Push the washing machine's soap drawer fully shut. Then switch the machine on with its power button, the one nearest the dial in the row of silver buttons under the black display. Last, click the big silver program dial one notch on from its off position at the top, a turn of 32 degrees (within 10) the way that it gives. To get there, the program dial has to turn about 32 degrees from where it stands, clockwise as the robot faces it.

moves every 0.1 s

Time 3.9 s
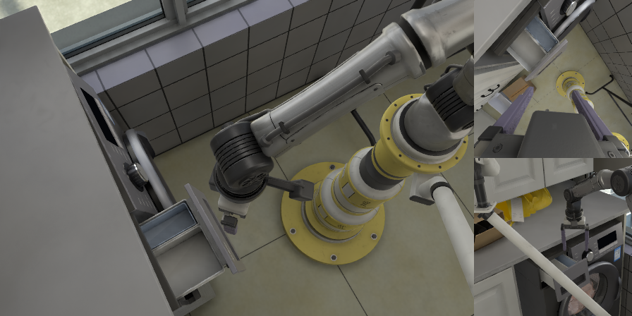C571 R500662286500600500531500595080e560568313

R500500500500500500460
R500503501500500500460
R499508503500500500460
R498516505499498503500
R498525507498494506500
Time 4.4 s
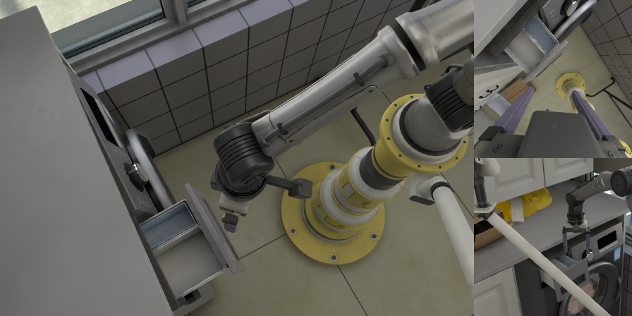C571 R499667287497600499528502596072e560569313

R497528507497490509500
R497527505497488510460
R498524503497487511460
R498521503498487512464
R497519503498488513500
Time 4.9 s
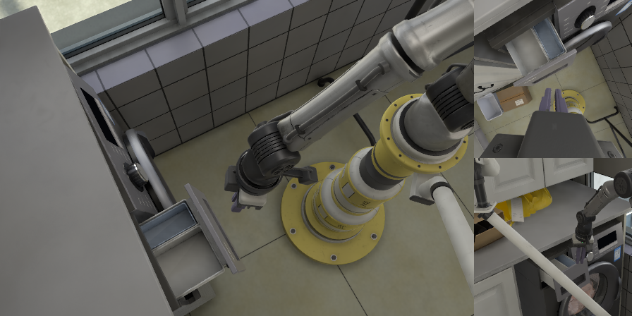C571 R498681290478597491503510599000e561570315

R497519502499488513500
R497519501500488513500
R497518500500488513500
R496518500500488514500
R495519500500489514500
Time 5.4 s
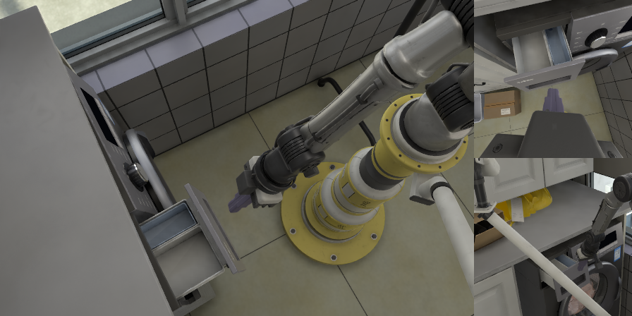C571 R496692290457589483478508597000e560574315

R494520498500490515500
R492520497500491516500
R488519495500493515500
R483516491499494514500
R481509489498496513500
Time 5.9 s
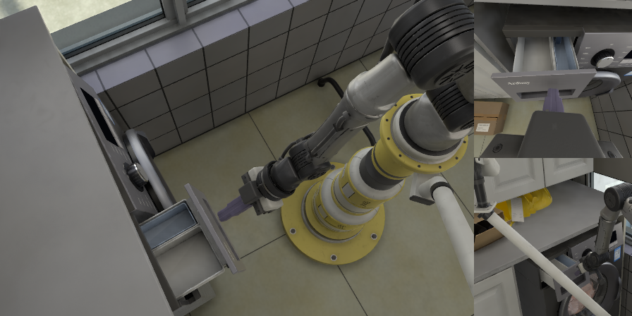C571 R489702287437574475463500593000e551585312

R482503490497498510500
R480500488496498509500
R473499485495497510500
R469499482495497511500
R467499481495498512500
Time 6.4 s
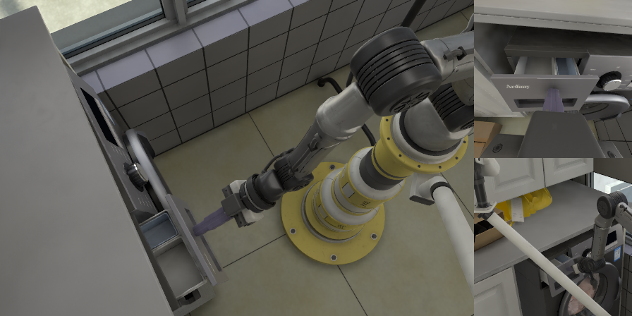C571 R476702279426558466459500591000e542595308

R469499482496498510500
R473499484497499506500
R479499487
R485500491
R490500494
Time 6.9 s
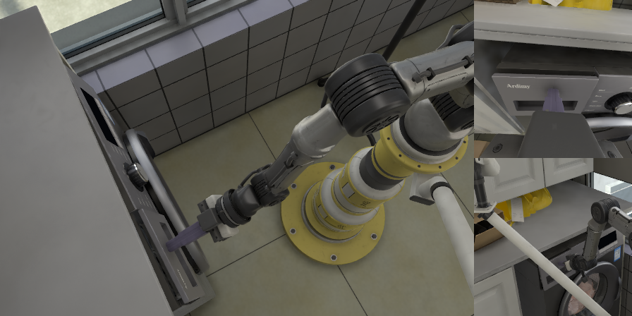C571 R464702272422550463458500591000e536602305

R492500495
R492500495
R491500495
R491500495
R492500495
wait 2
R496500498
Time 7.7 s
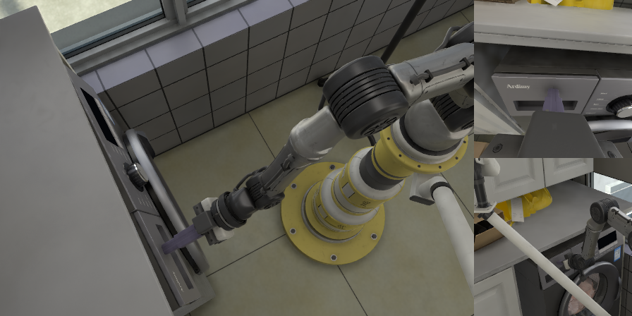C571 R462702271422551464458500591000e536602304

R500500501
R508501511
R515502523499500501500
R512505535499499502500
R504507544499499503500
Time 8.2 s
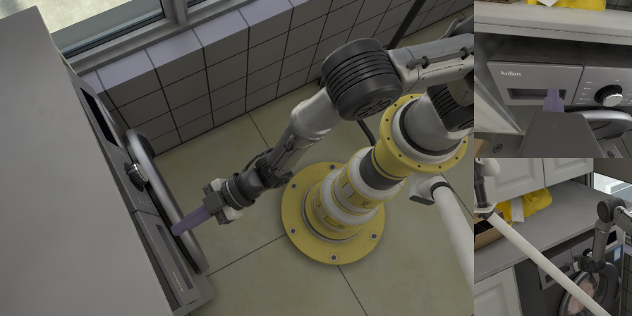C571 R466703283421548462457500590000e536602310

R496509547498499505500
R489509546496498506500
R483509545496498507500
R481510544496498508500
R480510543495498509500
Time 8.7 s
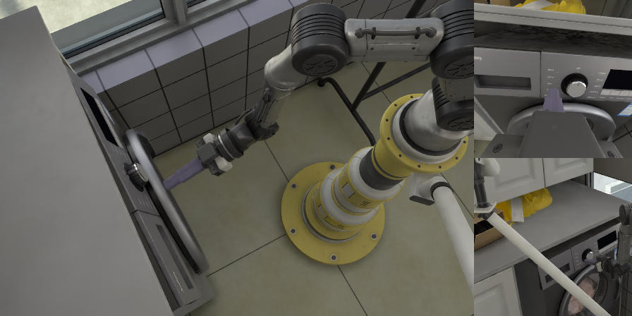C571 R459708308417534456453501588000e527614332

R479510543495498509500
R477510542496498508500
R476510541497498507500
R473511540497499506500
R470511537498500505500
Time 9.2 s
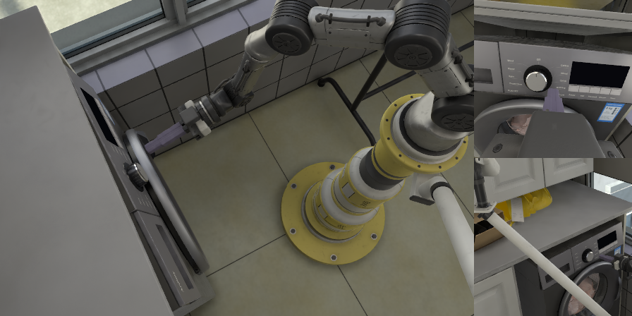C571 R445714331415519451450500587000e521632353

R468511527499500503500
R467510516
R472507504
R480505495
R487503493
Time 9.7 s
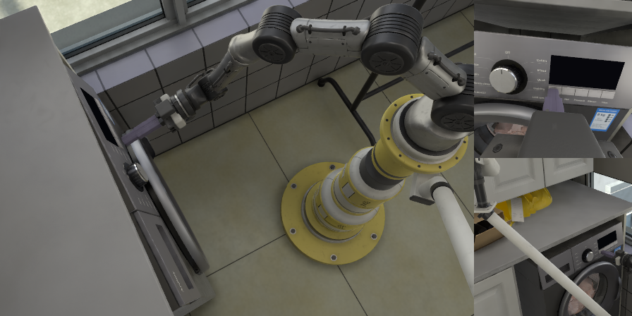C571 R430718336415517450450500586000e517643356

R491501495
R493501496
R494501497
R496501498
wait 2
R500500500
R505499502
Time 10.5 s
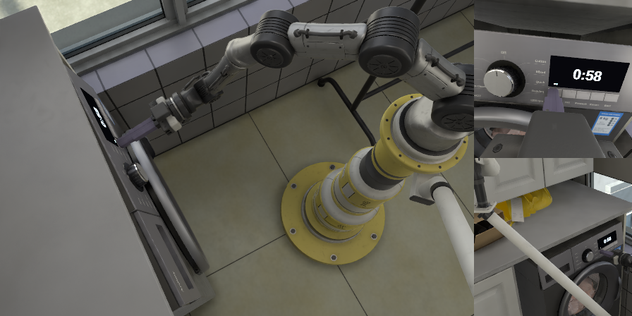C571 R428719335415517451450500587000e516644355

R516497506
R526494507500500500540
R530492501500500500540
R531491492500500500540
R528492482500500500540
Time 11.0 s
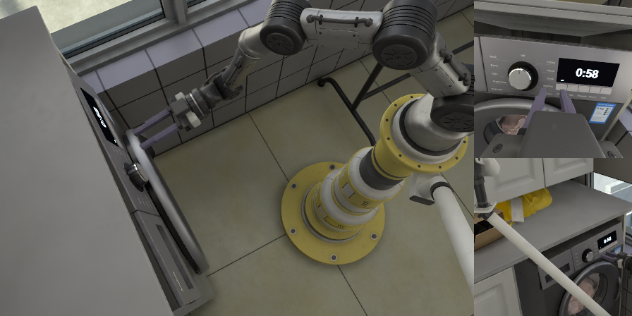C571 R442715335415517451450500587035e520636357

R522493473500499500540
R514495468500499500531
R507497467
R498499472
R489501479
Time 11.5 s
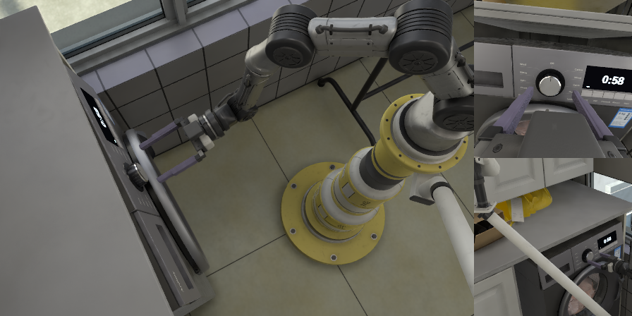C571 R448713319415518451450500586080e520631346

R486503486
R487502492
R490502494
R492502496
R495501498
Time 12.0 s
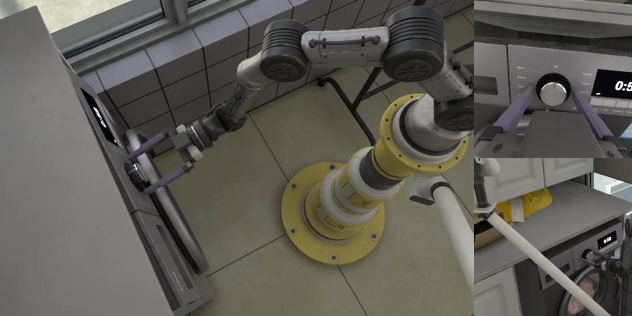C571 R442714314415517450449500586080e518634342

R498500499
hold
hold
R501500500500501500460
R500500500500501500460
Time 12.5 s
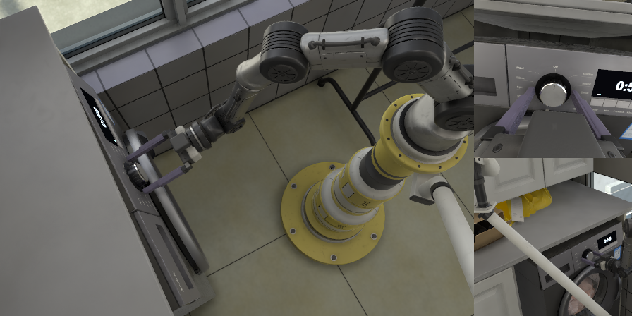C571 R441714314415518451450500587069e518634341

R500500500500500500460
R500500500500499500460
R501500500500499500490
R501500500500499500490
R501500500499500500490
R501500500494501497500
R501500500488502493500
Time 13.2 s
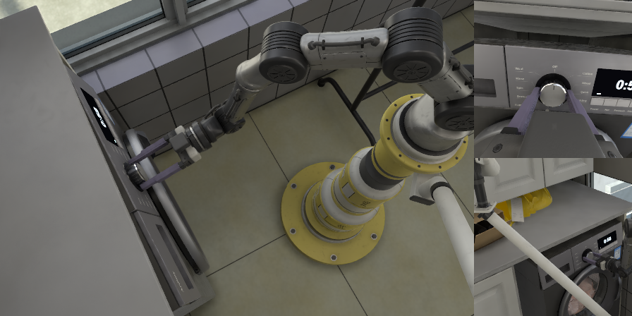C571 R441714314414517451451502587054e518634341

R501500500482503490500
R501500500478504487500
R501500500476504486500
R501500500476504486500
R501500500480504489500
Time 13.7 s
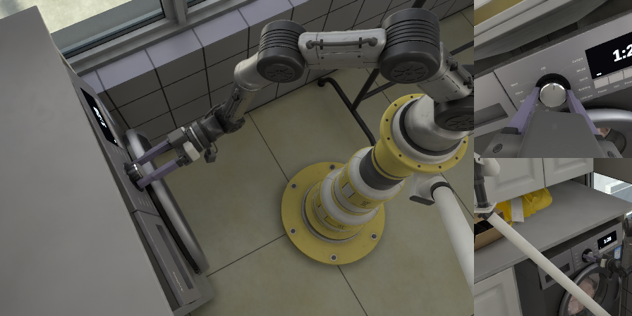C571 R441714314415517451464548580054e517634341

R501500500486503492500
R501500500492501496500
hold
R501500500500500500500
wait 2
R501500500500500500526
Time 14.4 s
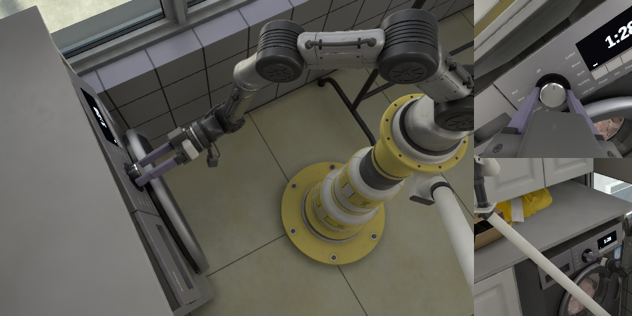C571 R441714314415517451470561573054e516634341

hold
hold
hold
hold
R504499503
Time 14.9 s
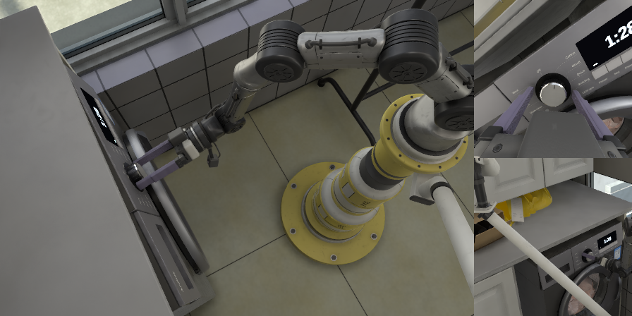C571 R441714314415517451470561573080e516634341

R511498506
R519496511
R525495515
R528494516
R527494516
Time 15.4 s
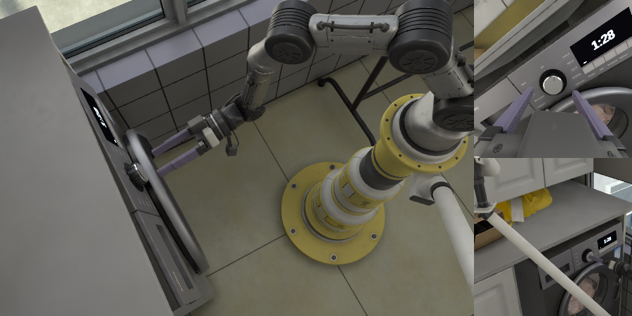C571 R454711321415517451470561573080e520629347

R523495513
R517497509
R508499505
R502499502
hold
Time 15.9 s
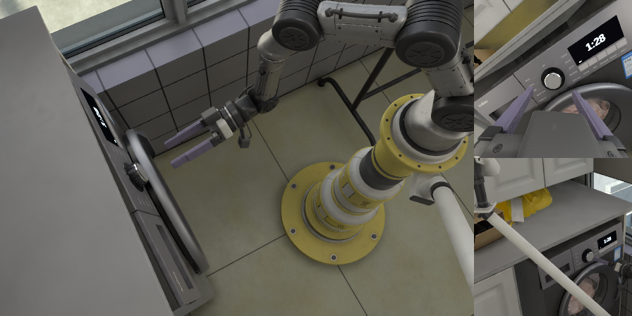C571 R460710325415517451470561573080e524627352

hold
hold
hold
hold
hold
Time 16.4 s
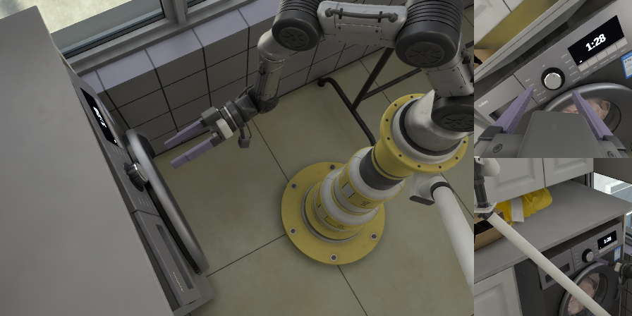C571 R460710325415517451470561573080e524627352

hold
hold
hold
hold
hold
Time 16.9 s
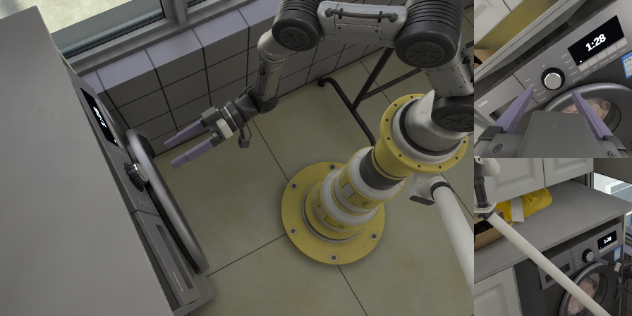C571 R460710325415517451470561573080e524627352

done
